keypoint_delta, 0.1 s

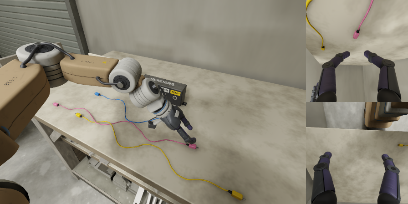R 487 275 14, 0 100 0, -88 0 47, 126, tips 0 -74 146, 0 74 147. L 134 408 340, 67 74 2, -3 -1 100, 36, tips 0 26 146, 0 -26 147. Base. Head 28 38. Camera 493, 0 62 79, 100 0 0

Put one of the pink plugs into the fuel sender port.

R500500500t500500500i500500500 L502516500502501486496501495i500501499 B500500500
